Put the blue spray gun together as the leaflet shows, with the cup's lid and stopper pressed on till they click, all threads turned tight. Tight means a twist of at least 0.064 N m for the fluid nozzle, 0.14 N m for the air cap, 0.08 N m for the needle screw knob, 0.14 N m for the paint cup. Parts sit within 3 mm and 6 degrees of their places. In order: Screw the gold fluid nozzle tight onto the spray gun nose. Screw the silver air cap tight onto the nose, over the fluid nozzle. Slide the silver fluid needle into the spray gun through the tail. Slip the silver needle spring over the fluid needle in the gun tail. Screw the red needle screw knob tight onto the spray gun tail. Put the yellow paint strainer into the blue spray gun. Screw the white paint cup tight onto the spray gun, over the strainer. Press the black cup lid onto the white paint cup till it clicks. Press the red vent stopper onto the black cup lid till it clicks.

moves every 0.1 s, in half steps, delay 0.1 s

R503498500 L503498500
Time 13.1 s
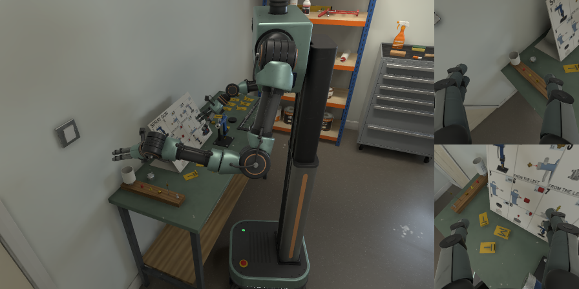C535 R477692581430566473478516596126t500425646i512574647m488574647e595637599 L419665474447561559585533541126t500575645i512426647m488426647e528642432

R489490508508494497500 L509506491496494495500
R468478521517486490500 L518520477492486486500
R453462541529484482500 L529530462485474479500
R450446564538490475500 L532534449477466475500
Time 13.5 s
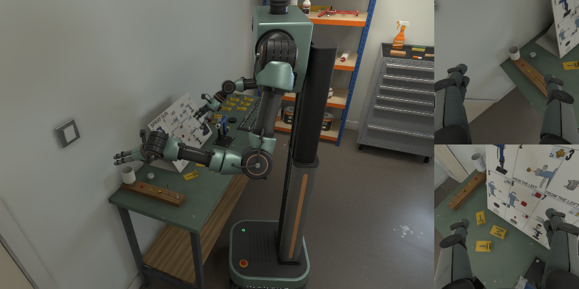C535 R472690583435571474473509596126t500425646i512574647m488574647e591639602 L421668471448566553584530546126t500575645i512426647m488426647e529642432

R452432580543494474500 L537532439473456473500
R455420587541498478500 L541526428472448476500
R457418583534498482500 L546524424478446479500
R454412580532494486500 L553528417482444479500
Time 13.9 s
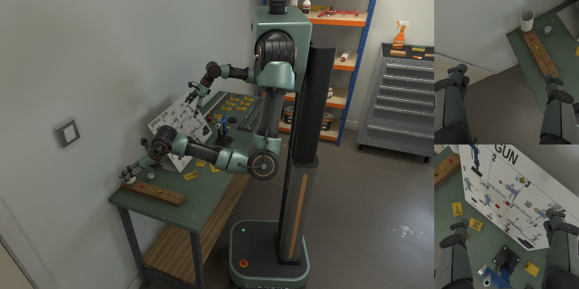C535 R462676600449586494469487594126t500425646i512574647m488574647e572643613 L428675457448583522570526566126t500575645i512426647m488426647e535642431

R451412575529488492500 L558534416490444480500
R448414575525486497500 L559540418497446482500
R453418571524488500500 L555538423501452487500
R462422567523494501500 L551530428500456490500
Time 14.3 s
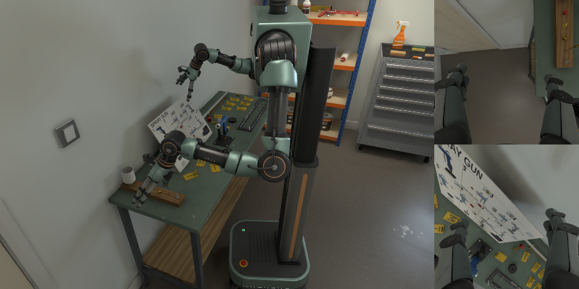C535 R452658617453588508460471587126t500425646i512574647m488574647e553637628 L440683439457590499543522587126t500575645i512426647m488426647e542640425

R477434556520500500500 L541516441496462495500
R489448543516502501500 L530506456494470499500
R497468527510502500500 L518500474496480501500
R503486510 L509498489
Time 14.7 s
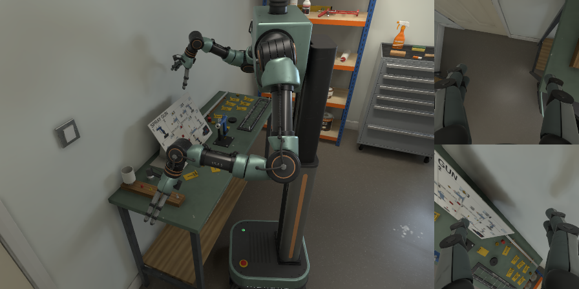C535 R447646628453586519459460582126t500425646i512574647m488574647e544631635 L447686427461591486521523595126t500575645i512426647m488426647e547635417

hold
hold
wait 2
R503498500
R504496499 L504498499
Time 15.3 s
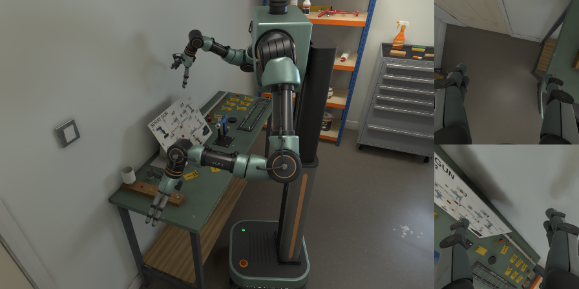C535 R447645629453586519459460582126t500425646i512574647m488574647e543630636 L448686426461591485519524595126t500575645i512426647m488426647e548635416

hold
hold
L503498500
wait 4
R503498500
hold
hold
hold
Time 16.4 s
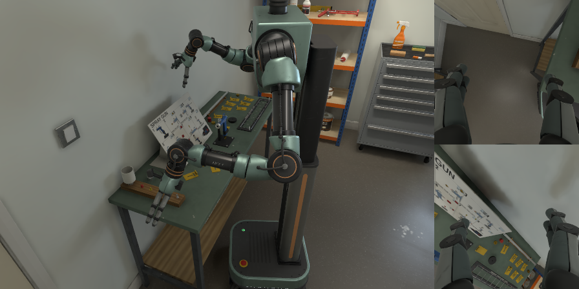C535 R447645629453586519460460582126t500425646i512574647m488574647e543630636 L448686426461591485519524595126t500575645i512426647m488426647e548634416

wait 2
B500500499
B499500493
B496500483
B493500470
B491499458
